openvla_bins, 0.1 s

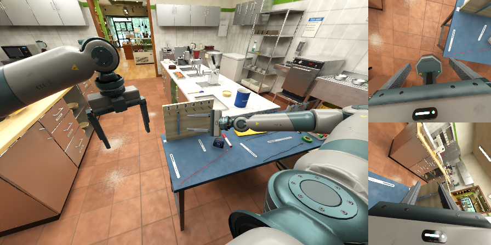R 30 1 691, -88 -2 47, 4 -100 3, 60. L -197 48 454, 0 81 59, 81 -34 47, 128. Base. Camera 682, 0 -80 -59

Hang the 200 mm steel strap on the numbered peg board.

125 129 132 123 130 142 119 128 128 128 128 128 128 255 128 128 128
